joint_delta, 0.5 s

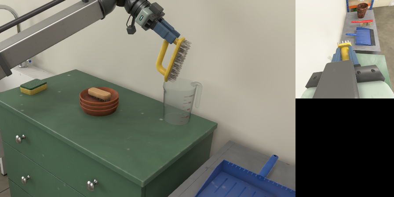R joints -32 111 282 303 -50 -80 58, 1065 442 330, 73 -43 -53, -52 -86 -2, 26. Camera 847 -559 591, 13 89 -43, 99 -12 6

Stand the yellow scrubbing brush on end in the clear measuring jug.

R471460513513345576572475
